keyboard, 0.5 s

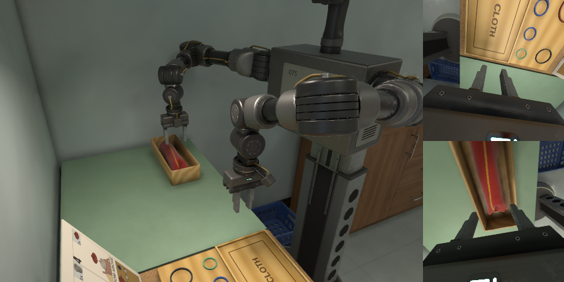R -154 566 1154, 0 100 0, 91 0 42, 71. L 93 541 671, 0 100 0, -91 0 -41, 30. Camera 723, 0 44 90, 100 -1 0

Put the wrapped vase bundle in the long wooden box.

esc
